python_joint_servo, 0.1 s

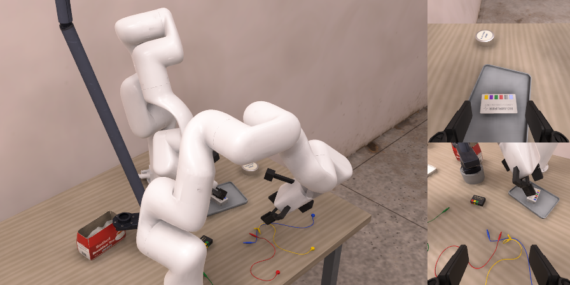R joints 45 18 -19 118 39 80 -148, 348 -40 123, -62 31 -72, 44 90 0, 89. L joints 44 -14 41 168 -40 53 149, 207 166 60, 59 39 -70, 55 -83 1, 81. Camera -12 -1328 1215, 12 83 -54, 99 -15 -1
right.servo_j([0.782, 0.310, -0.338, 2.065, 0.687, 1.402, -2.591])
right.gripper.move(0.089)
left.servo_j([0.772, -0.242, 0.718, 2.925, -0.694, 0.924, 2.606])
left.gripper.move(0.081)

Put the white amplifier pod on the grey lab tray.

left.servo_j([0.927, -0.446, 0.640, 2.905, -0.456, 1.039, 2.384])
left.gripper.move(0.089)
